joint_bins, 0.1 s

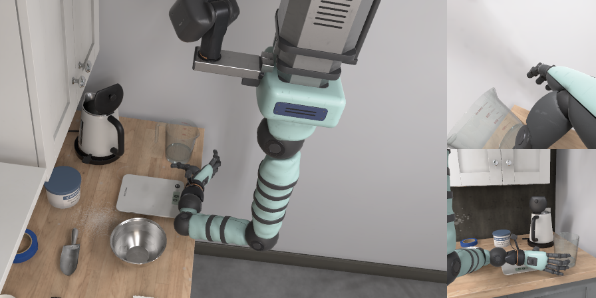R joints 19 -11 88 77 -4 97, 183 -376 96, 50 -85 -16, -86 -51 0, 96, tips 15 -37 107, 29 130 107, 5 131 107, -19 131 104, -45 123 84. Torso joints 532. Base. Camera 237 889 1351, -9 -73 -68, -99 -3 16

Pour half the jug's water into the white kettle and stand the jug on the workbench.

done
